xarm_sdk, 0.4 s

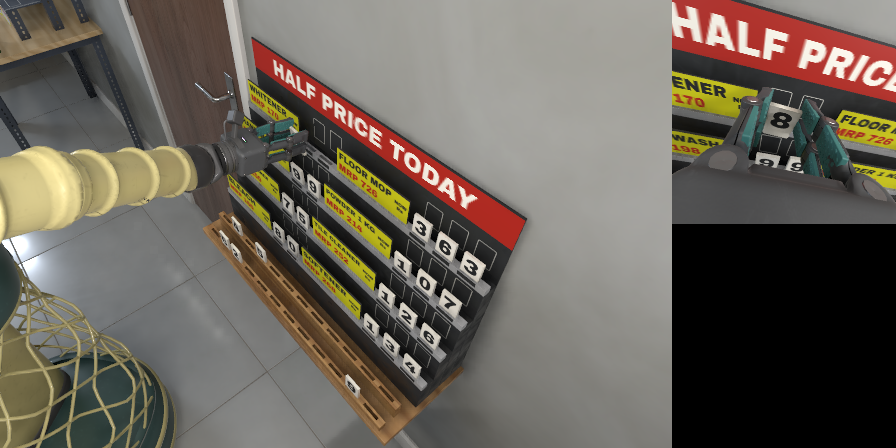R 716 391 397, 64 75 -18, 75 -65 -6, 39. Base. Camera 939 -358 989, -11 66 -74, 99 17 -1
arm.set_servo_cartesian([715.7, 390.7, 397.2, -159.9, -79.1, 29.3])
arm.set_gripper_position(295)
base.move(0.0, 0.0, 0.0)

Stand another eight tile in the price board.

arm.set_servo_cartesian([732.5, 415.0, 397.1, -159.5, -79.3, 28.9])
arm.set_gripper_position(229)
